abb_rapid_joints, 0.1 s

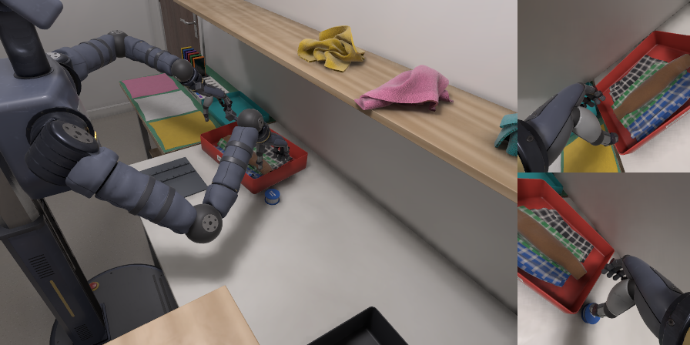R joints 45 22 -37 96 32 -84 20, 612 -111 925, 0 0 -100, 94 33 -1, 67, tips 15 6 124, 21 88 125, 4 88 125, -12 88 121, -28 90 109. L joints 87 52 -94 115 48 -71 74, 555 192 960, 3 0 -100, -100 -3 -3, 73, tips 15 -3 125, 21 -91 125, 4 -91 125, -13 -91 122, -27 -90 109. Torso joints 696. Base. Camera 154 -889 1588, 37 69 -62, 89 -47 1
T_ROB_R: MoveAbsJ [45.0,21.8,-37.1,95.6,32.4,-83.6,20.1], vmax, fine, tool0;
T_ROB_R: g_MoveTo 66.8;
T_ROB_R: Set_thumb [15.2,5.9,124.4];
T_ROB_R: Set_index [21.2,87.6,125.4];
T_ROB_R: Set_middle [4.2,87.8,125.3];
T_ROB_R: Set_ring [-12.4,88.2,121.5];
T_ROB_R: Set_little [-28.0,89.9,109.0];
T_ROB_L: MoveAbsJ [86.7,51.7,-94.4,115.3,47.8,-70.7,74.2], vmax, fine, tool0;
T_ROB_L: g_MoveTo 72.8;
T_ROB_L: Set_thumb [14.9,-2.8,124.5];
T_ROB_L: Set_index [21.0,-90.7,125.3];
T_ROB_L: Set_middle [4.1,-90.5,125.3];
T_ROB_L: Set_ring [-12.8,-90.9,121.5];
T_ROB_L: Set_little [-26.7,-90.4,108.7];
Set_torso [696.1];
Set_base [0.0,0.0,0.0];

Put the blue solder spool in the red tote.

T_ROB_R: MoveAbsJ [41.7,26.2,-34.5,99.4,34.6,-81.6,18.5], vmax, fine, tool0;
T_ROB_R: g_MoveTo 66.9;
T_ROB_R: Set_thumb [15.3,5.9,124.4];
T_ROB_R: Set_index [21.2,87.9,125.3];
T_ROB_R: Set_middle [4.3,88.0,125.3];
T_ROB_R: Set_ring [-12.3,88.4,121.5];
T_ROB_R: Set_little [-27.8,90.0,109.4];
T_ROB_L: MoveAbsJ [86.7,55.8,-93.8,121.3,45.2,-71.4,75.7], vmax, fine, tool0;
T_ROB_L: g_MoveTo 72.6;
T_ROB_L: Set_thumb [15.0,-2.9,124.6];
T_ROB_L: Set_index [20.9,-90.9,125.3];
T_ROB_L: Set_middle [4.1,-90.7,125.3];
T_ROB_L: Set_ring [-12.8,-90.6,121.4];
T_ROB_L: Set_little [-27.2,-93.0,107.5];
